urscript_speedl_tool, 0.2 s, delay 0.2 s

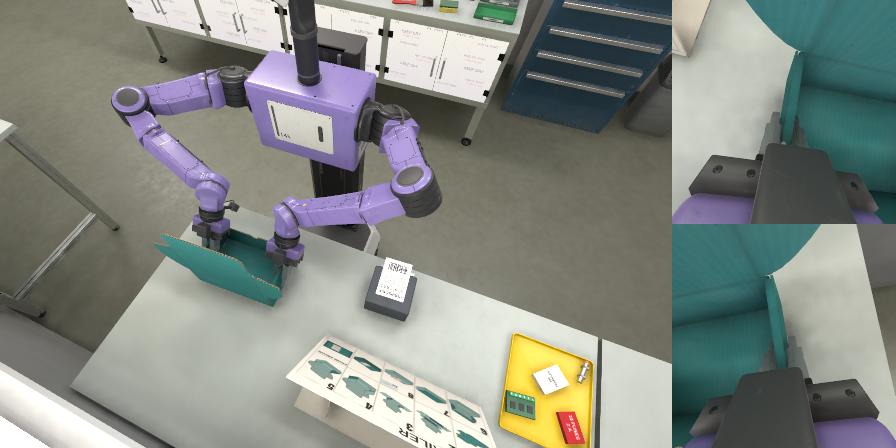R -399 908 442, -20 81 -55, -94 0 35, 13. L -179 910 359, -20 82 -53, -94 0 35, 13. Base. Camera 958, -2 86 51, 100 2 0

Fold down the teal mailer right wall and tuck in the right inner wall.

speedl(in_tool([0.084, -0.116, 0.059, 0.08, 0.00, -0.09]), a=5) # right
rq_move(245) # right
speedl(in_tool([0.056, -0.117, 0.038, 0.06, -0.04, -0.08]), a=5) # left
rq_move(245) # left
set_base([0.000, 0.000, 0.00])
